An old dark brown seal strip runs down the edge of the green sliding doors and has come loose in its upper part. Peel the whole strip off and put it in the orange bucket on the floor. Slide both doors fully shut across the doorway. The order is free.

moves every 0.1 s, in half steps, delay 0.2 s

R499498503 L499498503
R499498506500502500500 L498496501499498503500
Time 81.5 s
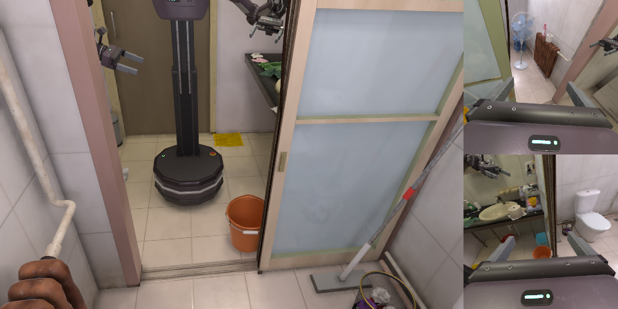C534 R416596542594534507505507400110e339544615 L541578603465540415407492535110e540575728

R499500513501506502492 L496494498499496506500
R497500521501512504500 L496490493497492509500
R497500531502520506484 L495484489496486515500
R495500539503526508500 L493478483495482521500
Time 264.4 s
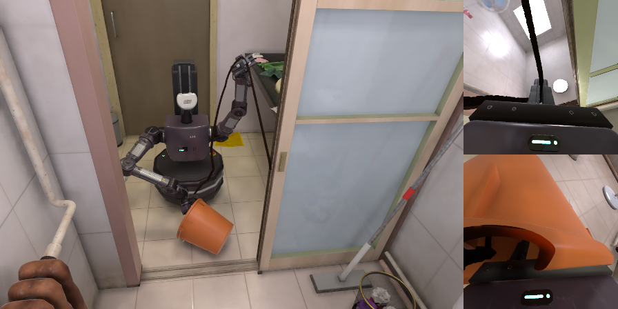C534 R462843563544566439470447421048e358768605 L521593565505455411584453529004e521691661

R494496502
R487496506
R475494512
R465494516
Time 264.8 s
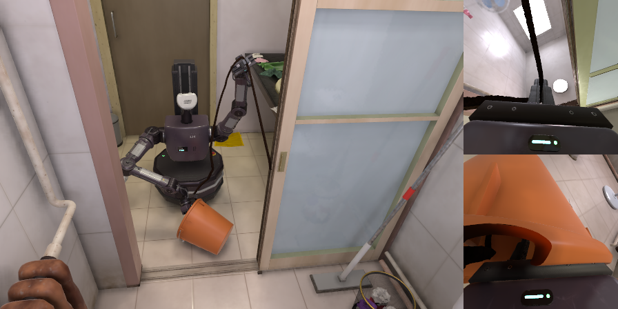C534 R461843563544566439470447421048e357768605 L521593565505455411584453529004e521691661

R460494520
R459494521
R457494522
R456490520
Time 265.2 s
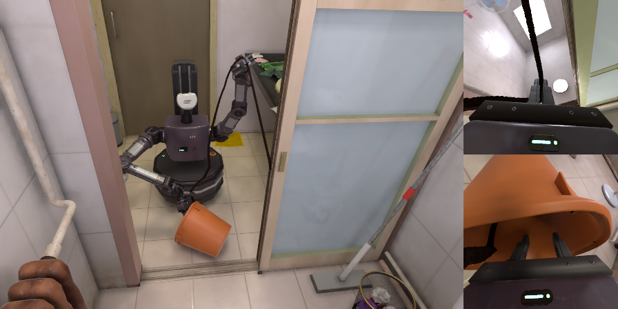C534 R453842567544566439470447421048e349766608 L521593565505455411584453529004e521691661

R454486521
R452484523
R452482523
R455482523
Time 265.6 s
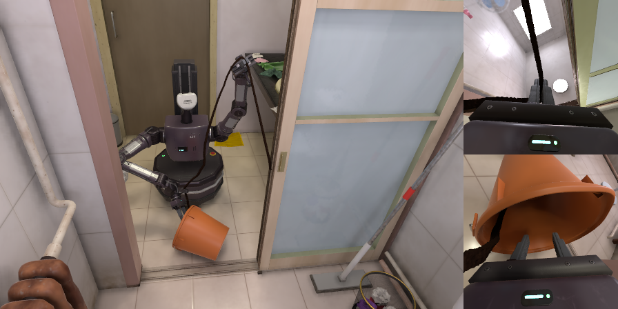C534 R443840572544566439470447421048e338763614 L521593565505455411584453529004e521691661

R466486518
R480490509
R489496502
hold
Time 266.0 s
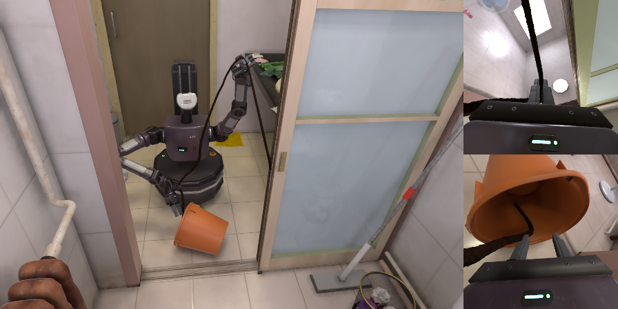C534 R435837576544566439470447420048e331761620 L521593565505455411584453529004e521691661

hold
hold
hold
hold
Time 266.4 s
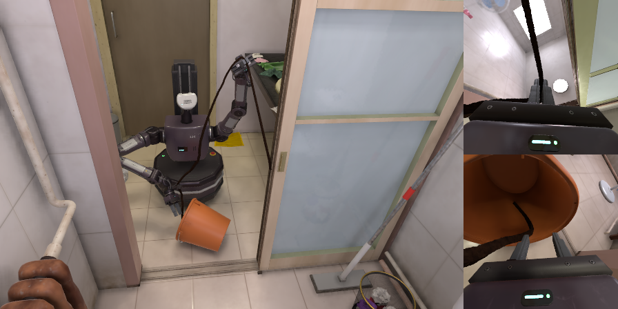C534 R435837576544566440470447420048e330761620 L521593565505455411584453529004e521691661

R500498500
hold
hold
hold
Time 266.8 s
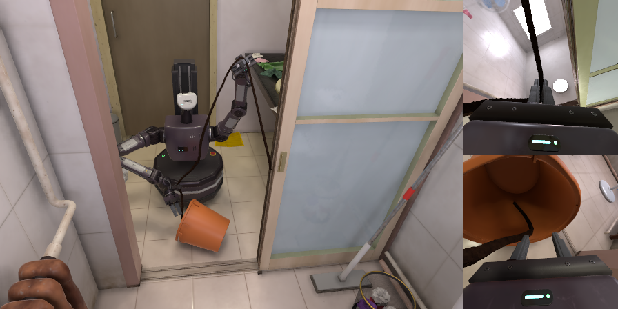C534 R435837576544566440470448420048e330761620 L521593565505455411584453529004e521691661

hold
hold
hold
hold
